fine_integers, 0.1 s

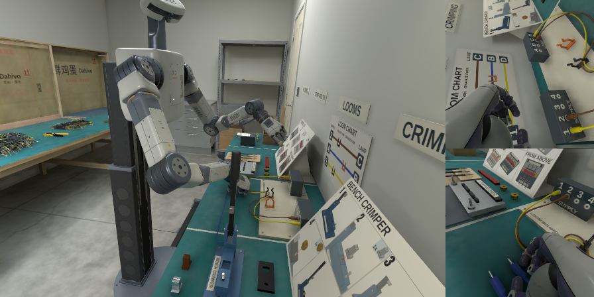R 393 52 799, -25 38 -89, 84 55 0, 9, tips 18 29 106, 18 64 107, 6 43 74, -10 40 66, -22 39 60. L 581 136 1018, 58 21 -79, -34 94 0, 11, tips 18 -28 107, 18 -65 108, 6 -44 74, -10 -40 66, -22 -39 60. Base. Camera 476 -953 1333, -15 94 -31, 99 17 4
39271,5182,79884,-12866,-23854,-3036,910,1789,2950,10629,1785,6397,10745,646,4323,7428,-1005,4042,6613,-2161,3870,5967,58119,13647,101821,-4320,24483,1454,1117,1760,-2837,10673,1779,-6538,10779,578,-4370,7394,-996,-3989,6635,-2161,-3865,5993,0,0,0

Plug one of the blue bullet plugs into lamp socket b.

39302,5205,79599,-12880,-23850,-3057,301,1790,3345,10621,1785,5897,10745,571,4328,7393,-1008,4048,6615,-2136,3863,5968,58132,13661,101804,-4321,24486,1449,1053,1770,-2838,10674,1802,-6549,10757,570,-4384,7419,-1000,-3984,6626,-2139,-3859,5997,-1,7,4
